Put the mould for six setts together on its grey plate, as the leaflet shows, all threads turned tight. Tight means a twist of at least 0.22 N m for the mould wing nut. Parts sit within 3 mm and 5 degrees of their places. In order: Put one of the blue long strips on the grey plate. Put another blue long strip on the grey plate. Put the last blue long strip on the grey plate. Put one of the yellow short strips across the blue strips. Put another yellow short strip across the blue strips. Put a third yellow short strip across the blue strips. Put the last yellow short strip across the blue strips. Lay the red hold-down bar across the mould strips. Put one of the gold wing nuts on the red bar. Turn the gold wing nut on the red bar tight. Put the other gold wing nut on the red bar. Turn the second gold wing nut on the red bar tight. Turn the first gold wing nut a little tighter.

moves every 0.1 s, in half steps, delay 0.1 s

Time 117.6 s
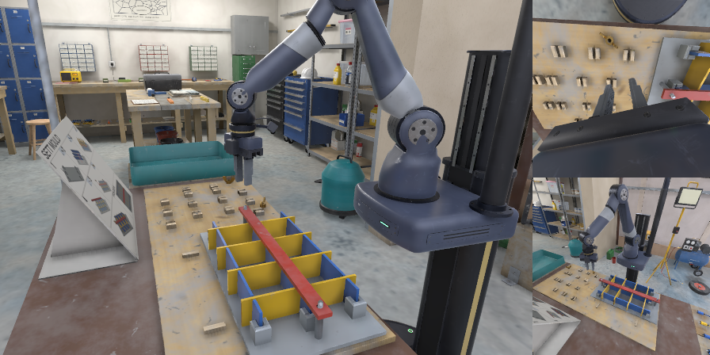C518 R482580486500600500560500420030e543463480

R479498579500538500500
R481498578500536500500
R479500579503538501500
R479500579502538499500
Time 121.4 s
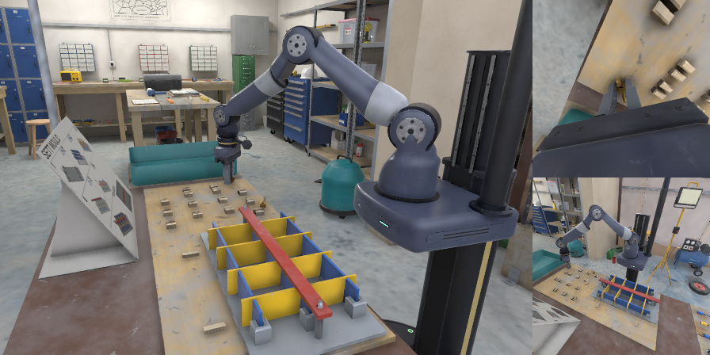C518 R466602544500600500467500406017e525491512

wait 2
R500478500
R500452500
R502426499
R502408495
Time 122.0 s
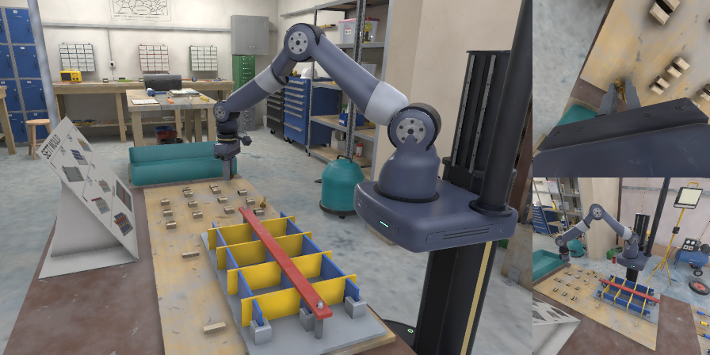C518 R466597544500600500467500406017e526489511

R506402481
R510414460
R517440432
R523470408
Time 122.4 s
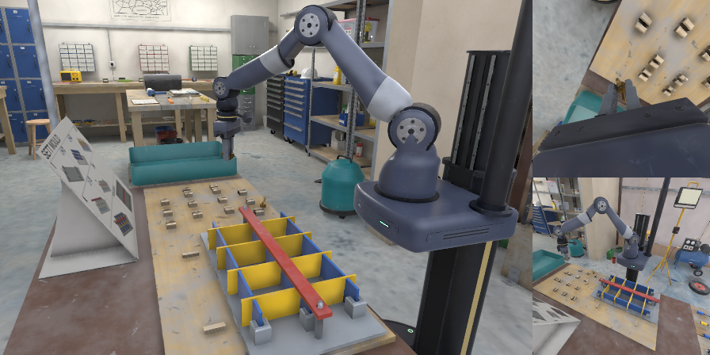C518 R468576538499600500467500406017e534475503

R525490398
R525496396
R525498398
R525498398
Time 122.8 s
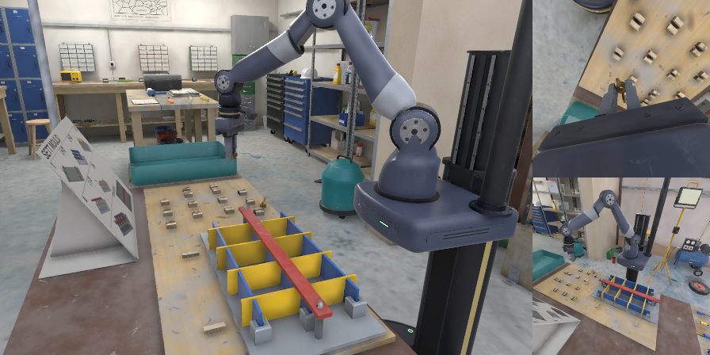C518 R472574519499600500467500406017e538469494

R525498398
R525498396
R525500398
R525500398
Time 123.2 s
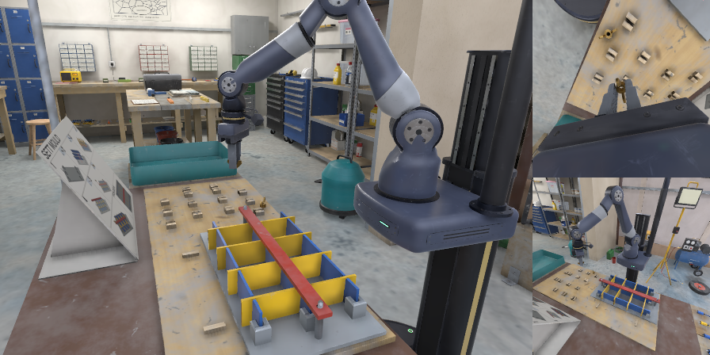C518 R477574497499600500467500406017e542464484

R524498399
R524498399
R524498401
R526502400
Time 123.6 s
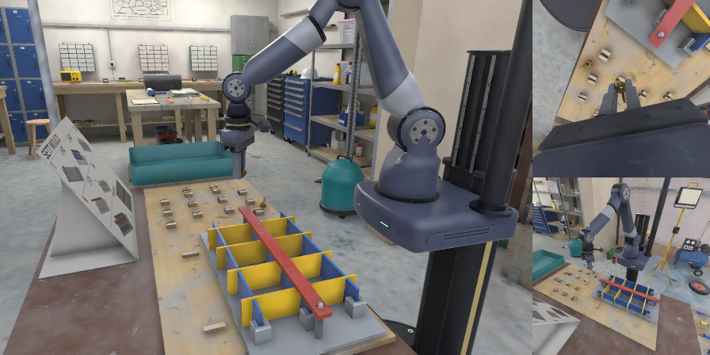C518 R481574475499600500467500406017e546461474

R522510410
R518520425
R511530451
R506534476
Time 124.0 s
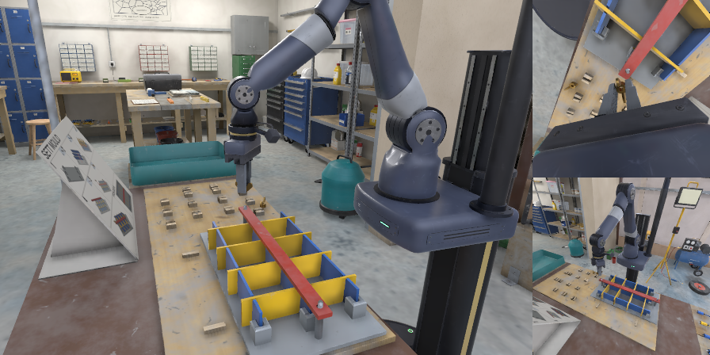C518 R486577453499600500467500406017e546461465

R502524495
R502508499500500500500
hold
hold
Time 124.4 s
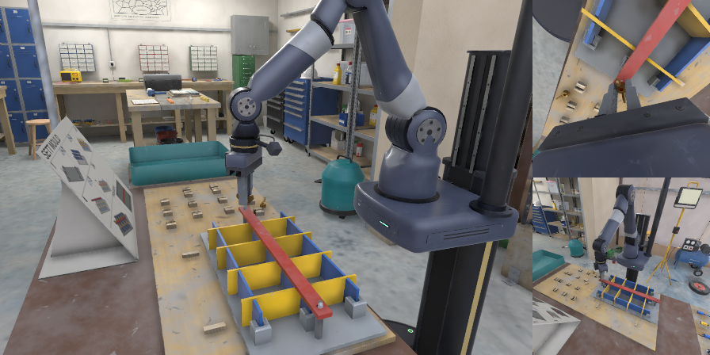C518 R487582451500600500467500406017e544463464

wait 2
R501498504
R501500504
hold
R501500502
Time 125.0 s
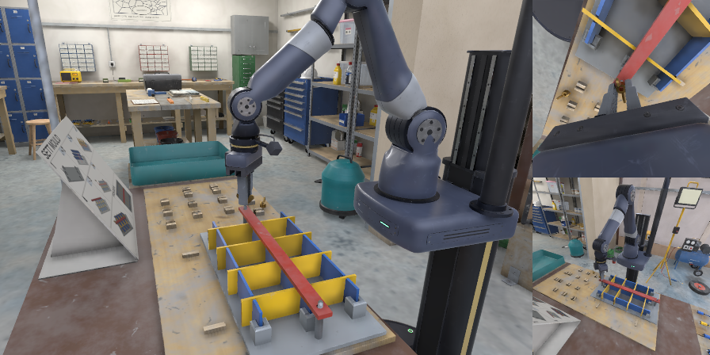C518 R487582452500600500467500406017e544463464

R501498502
hold
R501500502
R501506502
R503508501
R503508501
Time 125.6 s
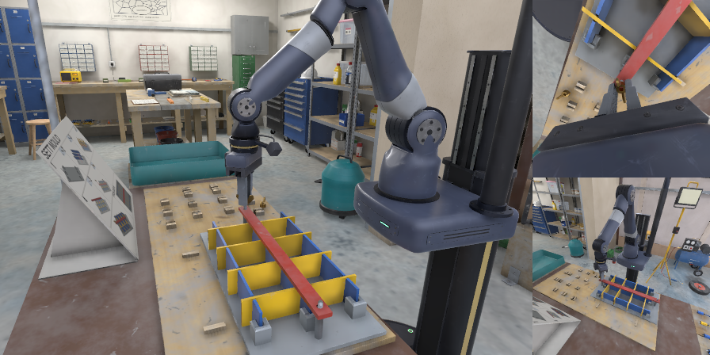C518 R486583452500600500467500406017e544463464

R502506499
R500508500
R501506502
hold
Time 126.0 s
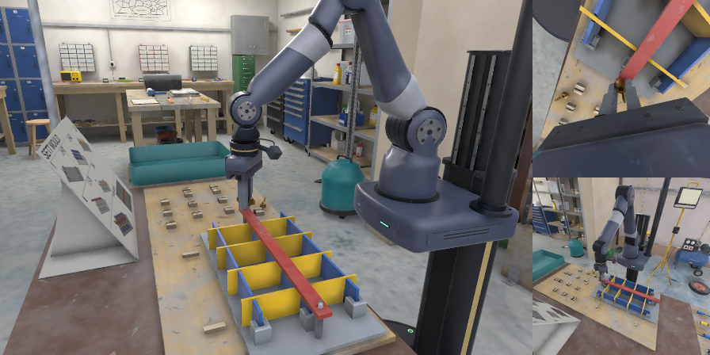C518 R487584452500600500467500406017e543464464

hold
R501502502500546500500
R501502502500592500500
R501502502500610500500
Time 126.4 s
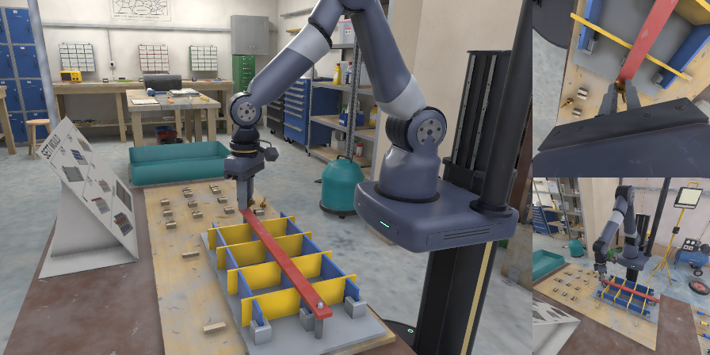C518 R487584452500600500446500416017e543464463

R501502502500612500500
R501502502500612500500
R501502502500612500500
R501502502500614500500
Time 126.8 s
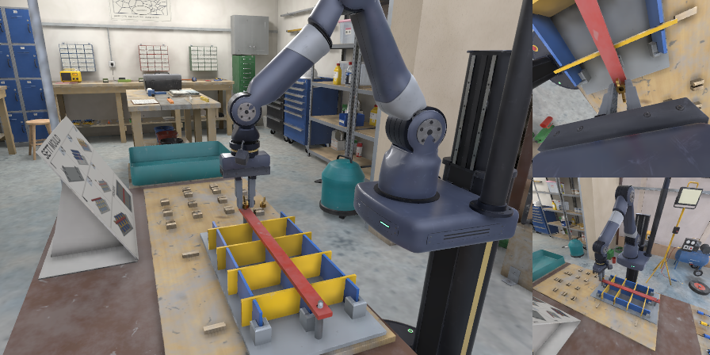C518 R486584452500600500402500482017e543464464

R503502501500612500500
R503502501500612500500
R503502501500604500529
R503502503500566500500
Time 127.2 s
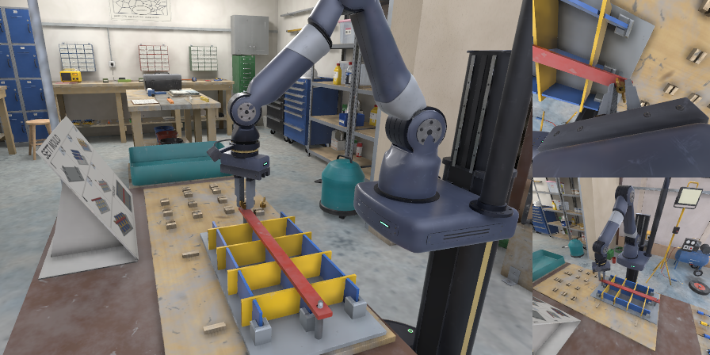C518 R486585452500600500426500567021e543464463

R501500502500524500500
hold
hold
hold
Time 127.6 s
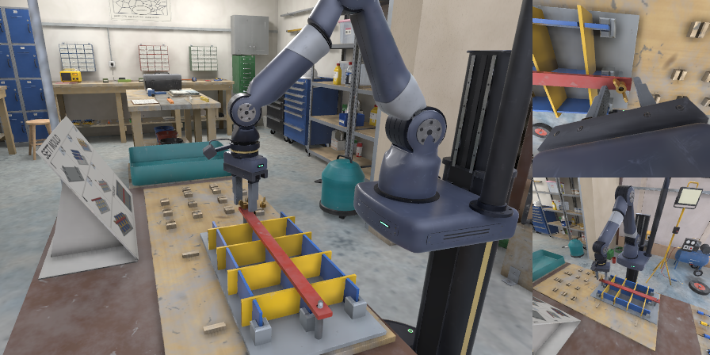C518 R486585452500600500434500575046e542464464

R503496501
R508486499
R516476498
R531482503
R543492507
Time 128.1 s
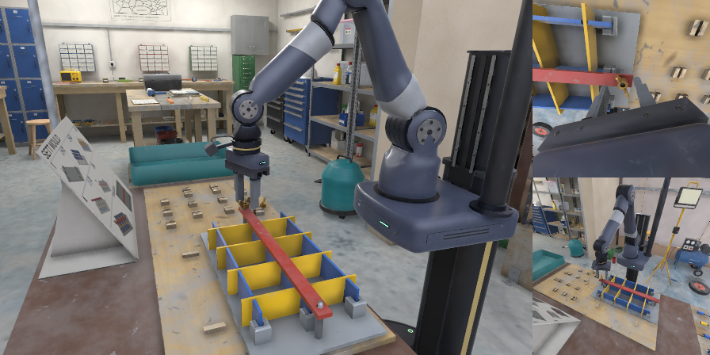C518 R488582451500600500434500575046e545462464

R541498495
R533500479
R519500465
R501500459
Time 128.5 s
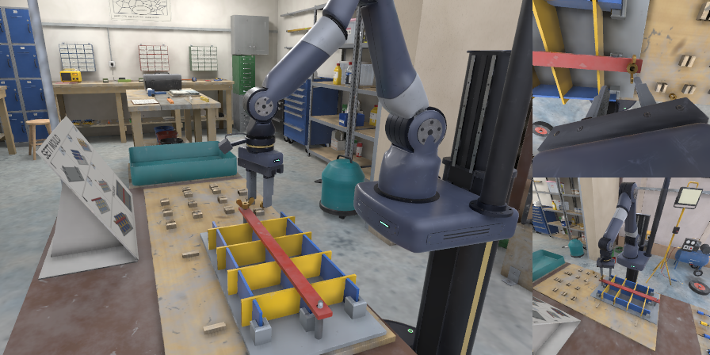C518 R496581450499600500434499575046e550459463

R481500460
R466500468
R457498482
R457500499
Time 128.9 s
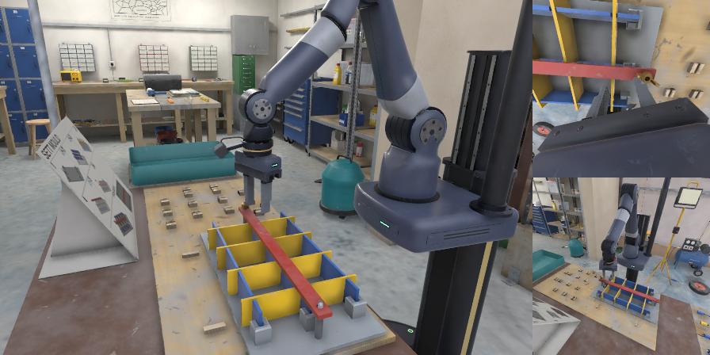C518 R493582442500600500434500575046e548461460

R467500519
R479500534
R497498544
R515498546
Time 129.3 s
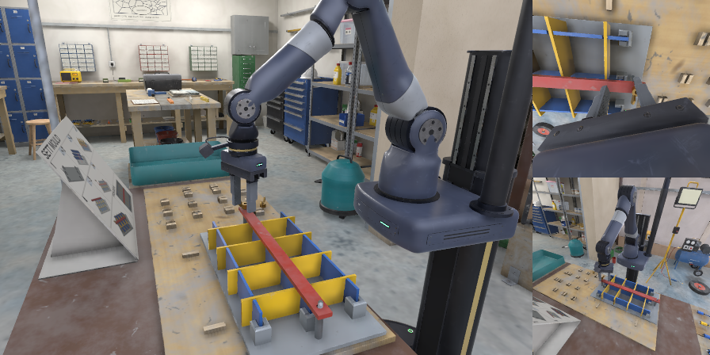C518 R486582444500600500434500575045e544464461

R531498537
R544500526
R548500507500500500500
R541500489
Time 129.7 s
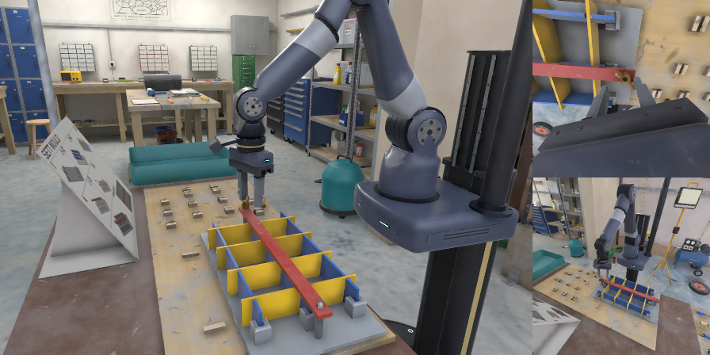C518 R491582452500600500433500575046e547461464

R527500470
R510500460
R488500457
R472500461
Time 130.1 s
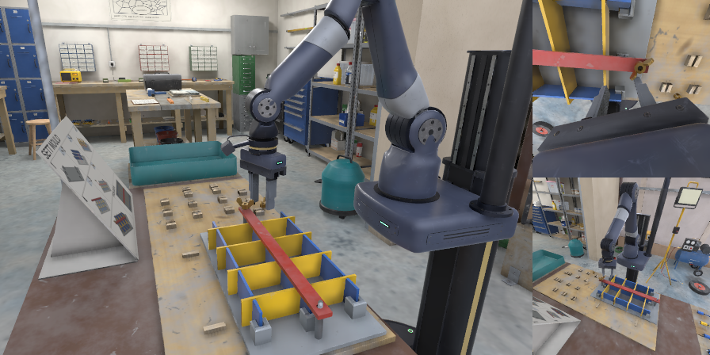C518 R497582447499600500434500575046e550459462

R458498475
R454498492
R459500511
R472500528
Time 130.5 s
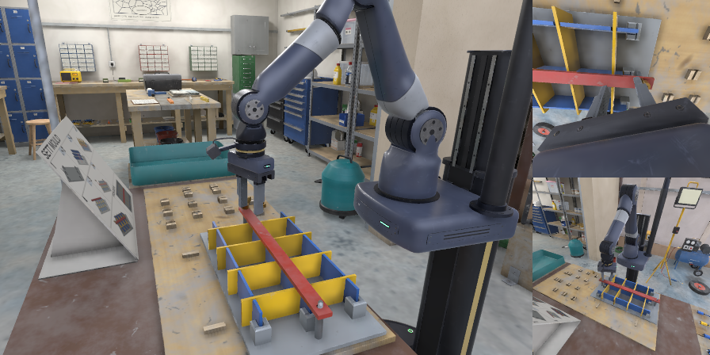C518 R489582441500600500434500575046e545463459

R490500540
R509500546
R526498541
R539498530
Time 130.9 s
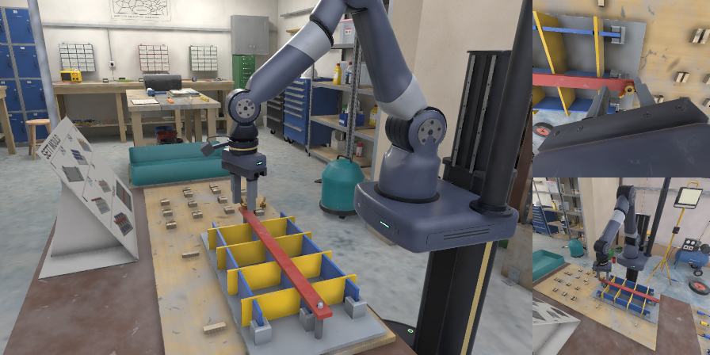C518 R487582449499600499433500575046e545462463

R548500514
R545500496
R532500477
R516498464
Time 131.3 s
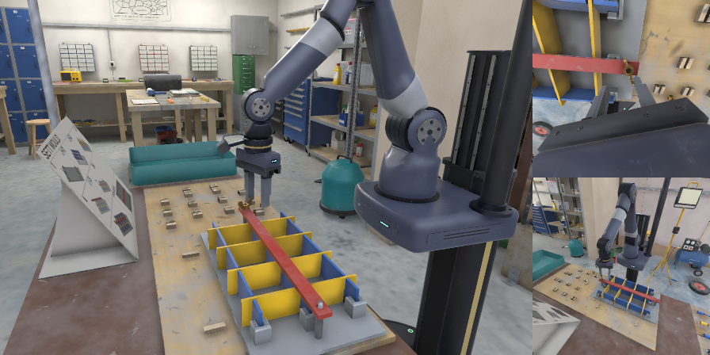C518 R496582451499600500433500575046e550459463

R497500458
R480500458
R464500469
R455498483
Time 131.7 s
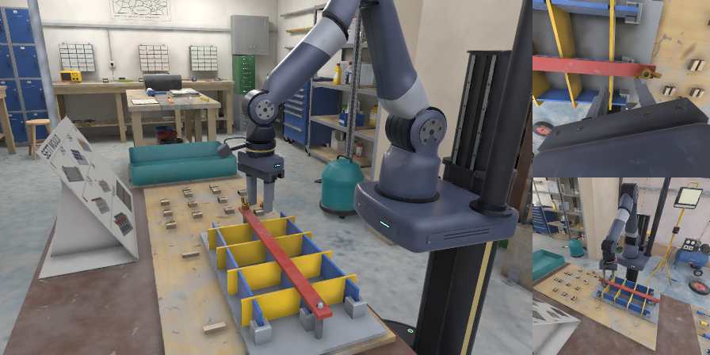C518 R495582443500600500434500575046e549461460

R456500504
R468500523
R484500536
R500500545
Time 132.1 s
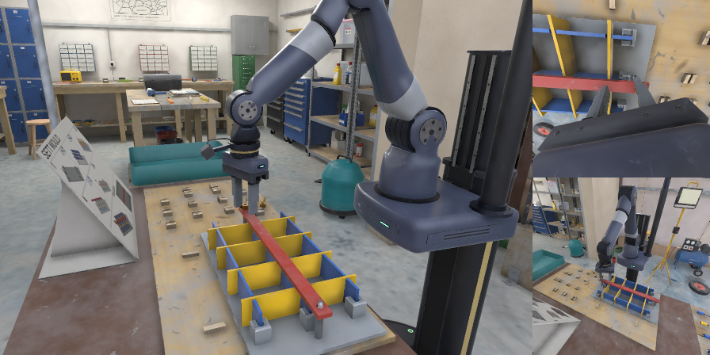C518 R486582444500600500434500575045e543464461

R519498544
R535498536
R545498522
R546500504
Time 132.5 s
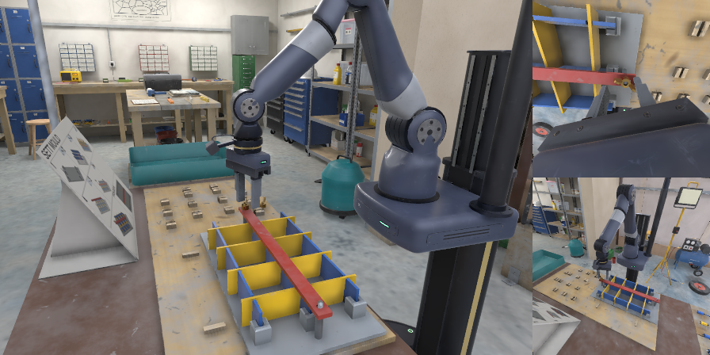C518 R491582452499600499433500575046e547461464

R537500484
R525500469
R506500459
R487500456
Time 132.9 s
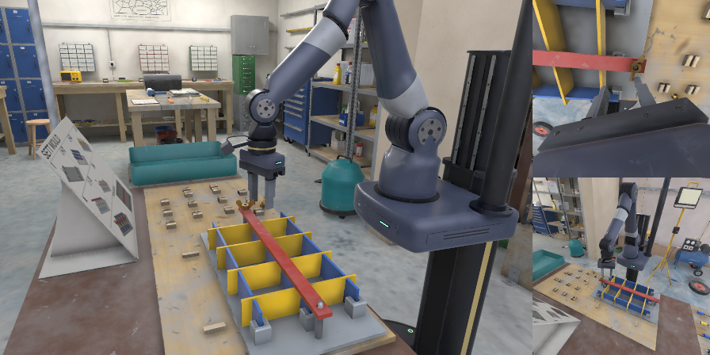C518 R497582449499600500433500575046e550460463

R469500465
R457498476
R455498496
R462500512
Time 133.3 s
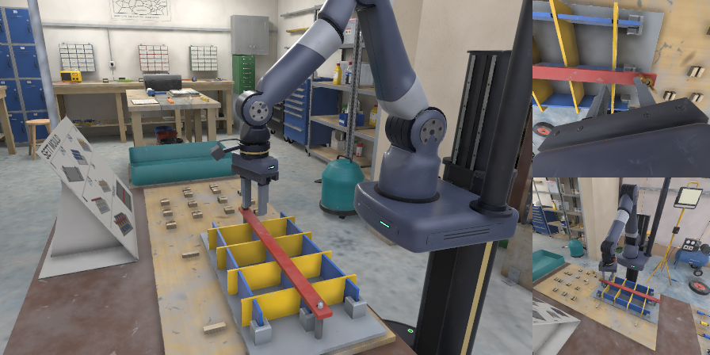C518 R490582441500600500434500575046e545463459

R477500513
hold
hold
hold
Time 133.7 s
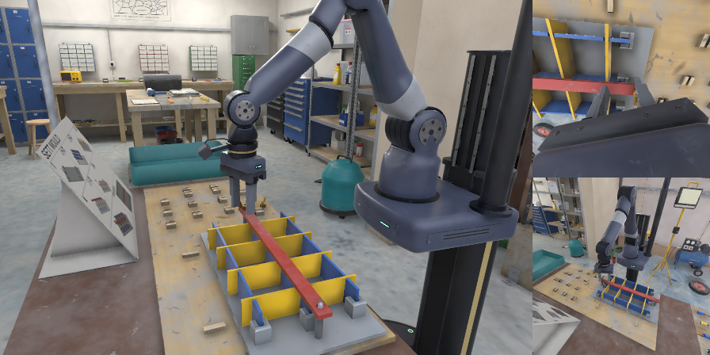C518 R486582443500600500434500575046e543464460

R502478506
R503460514500496500484
R511464547500488500500
R519480583500480500500
R522492603500476500500
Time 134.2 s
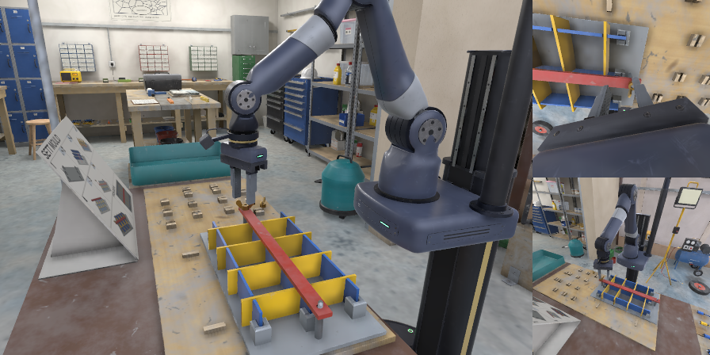C518 R487577447500600500430500572036e547461463

R523496605500476500500
R524498607500474500500
R522500607500474500500
R522506607502474499500
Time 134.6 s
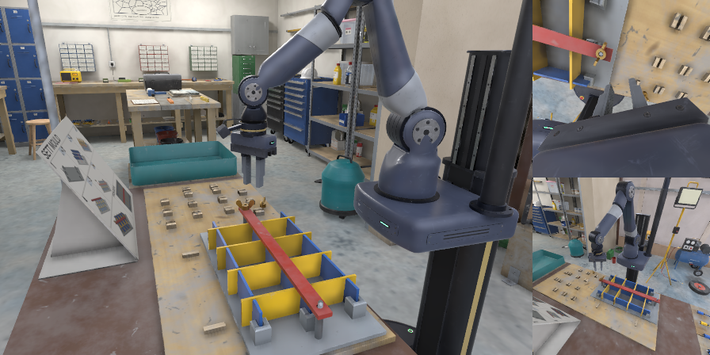C518 R492576472500600499417500556030e552457475

R520514597503476501500
R517542579503480501500
R513568557502486499500
R507570529
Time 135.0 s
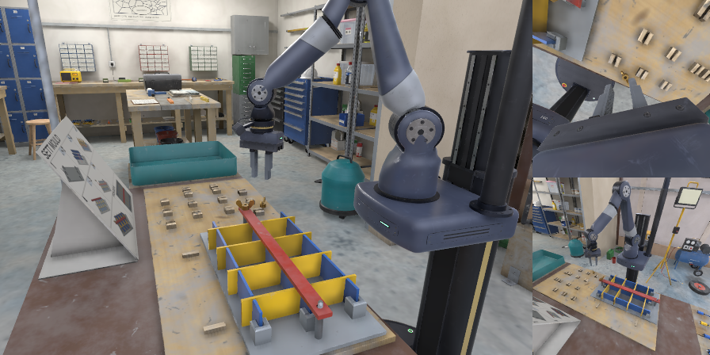C518 R496582492499600500409500542030e548460483

R502554510500498500500
R503530501
hold
hold
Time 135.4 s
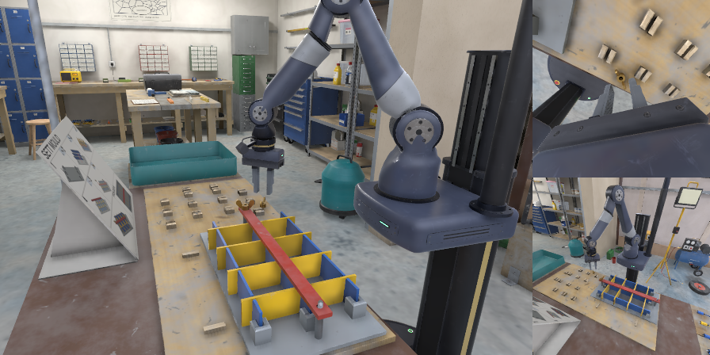C518 R497592494500600500408500540030e543464485

R500498500
R500500500
R500510500
R500522500
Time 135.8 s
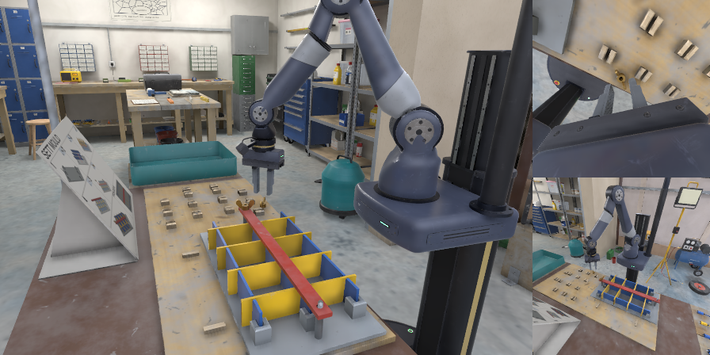C518 R497592494500600500408500540030e543464484

R500532500
R500534500
R502532499
R503526501
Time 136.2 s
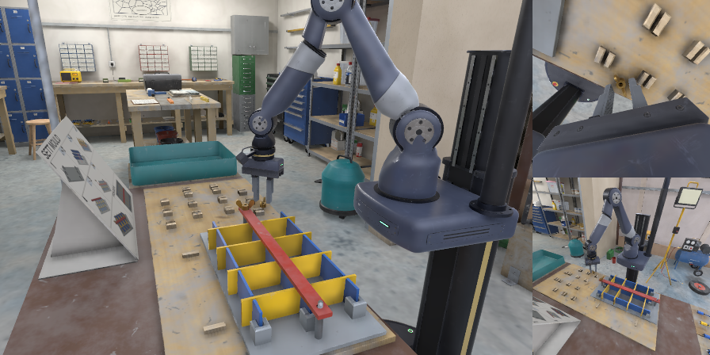C518 R496600494500600500408500540030e537468486

R503514501
hold
hold
R500500500500500500470
hold
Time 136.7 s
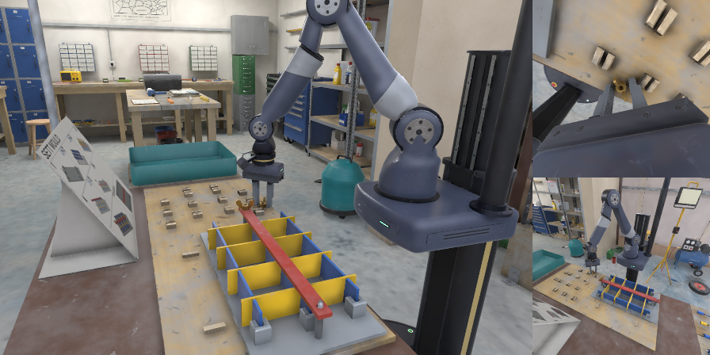C518 R496602494500600500408500540029e536469486

hold
hold
hold
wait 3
R502478499
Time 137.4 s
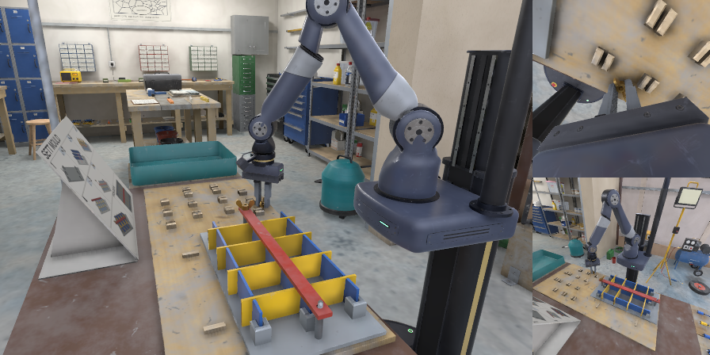C518 R496602494500600500408500540016e535469486

R502452499
R502424499
R501404497500498500500
R504402483500492500500
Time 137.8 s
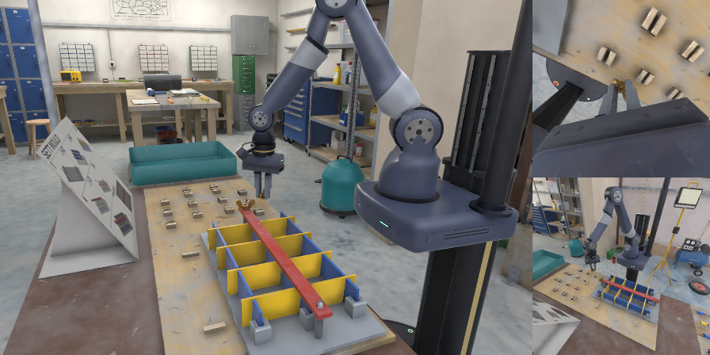C518 R496590494500600500408500540016e547461484

R508412465500482500500
R512442442500472500500
R515476428500466500500
R516496425500464500500
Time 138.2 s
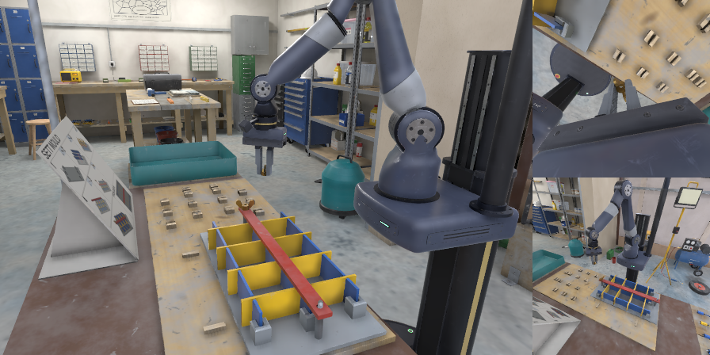C518 R498575486499600500404499528016e557456479

R514498424500464500500
R516498423499464498500
R516500423497464499500
R515500426498464501500
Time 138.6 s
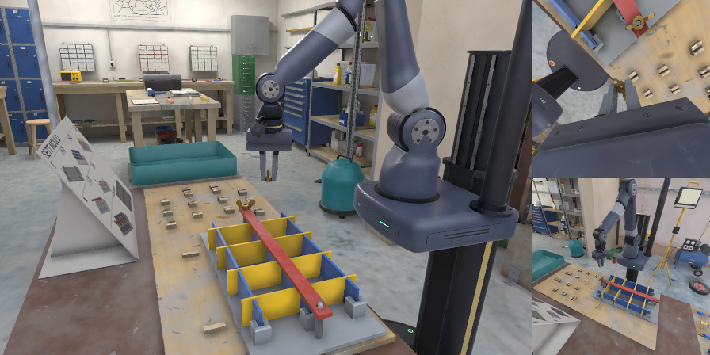C518 R501574469500600501400500501016e559454472

R516500423498462501500
R515498421500462500500
R516498423500464500500
R516500425499464498500
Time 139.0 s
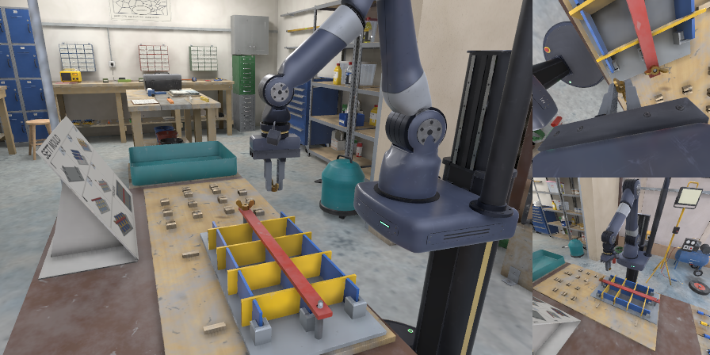C518 R504574453499600501404499473016e561454466

R515500426497464499500
R514500424498464501500
R516498423498462501500
R516498423500462500500
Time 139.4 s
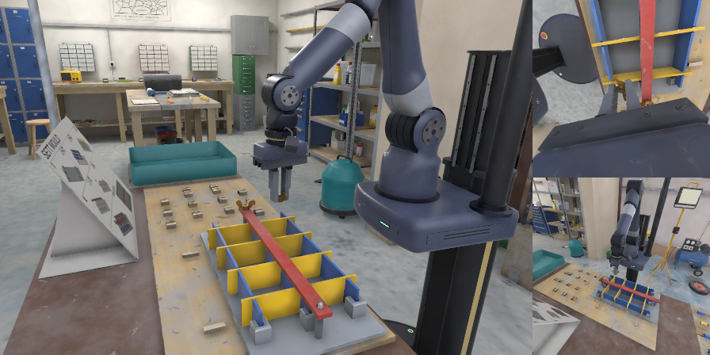C518 R508574434499600500417500445016e561455458

R514498424500464500500
R514500424499464498500
R516500423497464499500
R515500426498464501500
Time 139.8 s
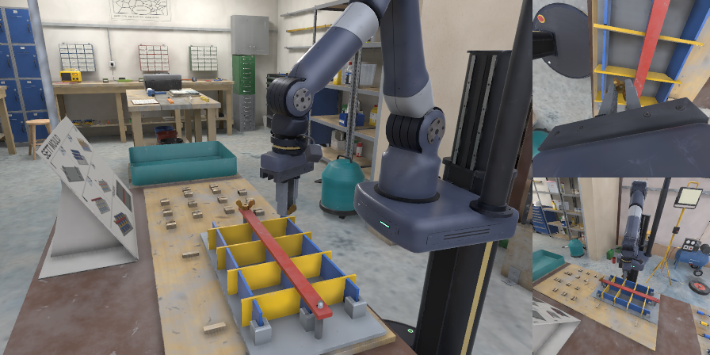C518 R510574419500600501433500426016e560457452

R515498426500464500500
R515498426500464500500
R516500425500462500500
R516500425497462499500
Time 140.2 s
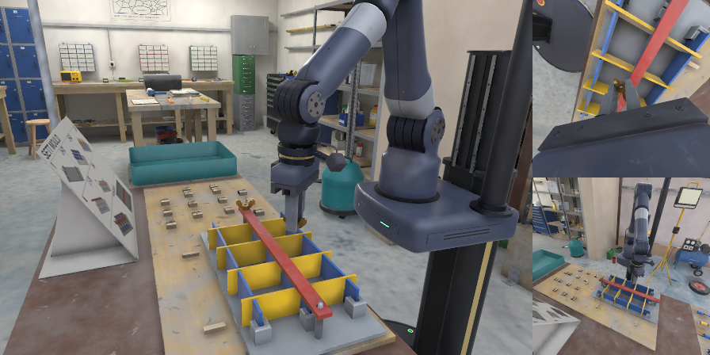C518 R513574402499600501455500411016e560459444

R514498424497464499500
R514498424500464500500
R516498423500464500500
R515498426498464501500
